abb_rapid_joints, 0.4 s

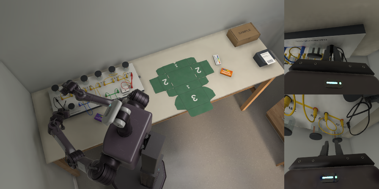R joints 25 4 -12 85 25 -71 1, 686 -240 1013, 62 -16 -77, 26 97 0, 20. L joints 47 -3 -39 43 -45 -29 21, 645 -110 910, 32 -57 -76, 87 49 0, 11. Torso joints 837. Base. Camera -183 337 2612, 18 -42 -89, -92 -38 0
T_ROB_R: MoveAbsJ [25.0,4.4,-12.2,85.4,25.3,-71.1,0.5], vmax, fine, tool0;
T_ROB_R: g_MoveTo 19.9;
T_ROB_L: MoveAbsJ [46.8,-2.8,-38.8,43.2,-45.3,-28.9,20.9], vmax, fine, tool0;
T_ROB_L: g_MoveTo 10.9;
Set_torso [836.8];
Set_base [0.0,0.0,0.0];

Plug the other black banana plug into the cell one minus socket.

T_ROB_R: MoveAbsJ [24.6,4.6,-12.3,86.2,25.5,-71.3,0.5], vmax, fine, tool0;
T_ROB_L: MoveAbsJ [46.8,-2.8,-38.9,43.9,-45.5,-29.8,21.5], vmax, fine, tool0;
T_ROB_L: g_MoveTo 0.0;
